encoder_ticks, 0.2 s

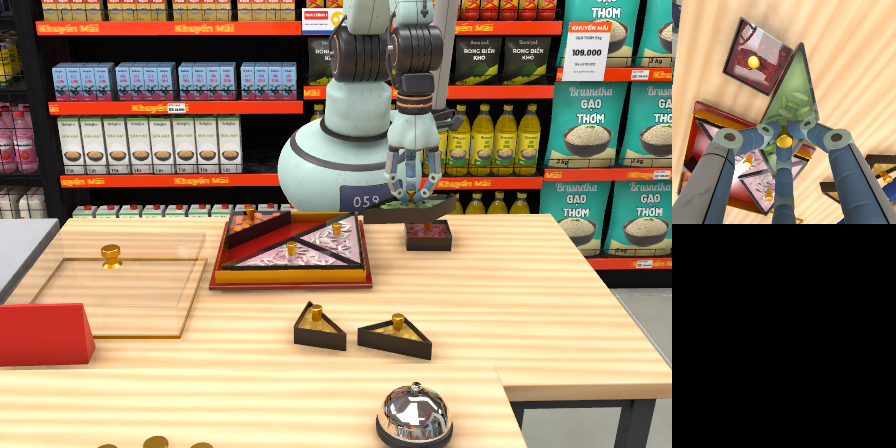R joints 6 10 128 3 33 11, 350 -35 946, 1 1 -100, 94 -33 0, 8, tips 0 -11 146, 11 6 146, -11 6 146. Torso joints 275. Base. Camera 1453 -523 1414, -87 28 -40, 30 95 0
2118,2166,3506,2082,2428,2169,8,0,-11,146,11,6,146,-11,6,146,275,0,0,2048

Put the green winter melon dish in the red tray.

2200,2125,3573,2091,2405,2074,0,0,2,139,-7,-4,134,7,-5,134,275,0,0,2048
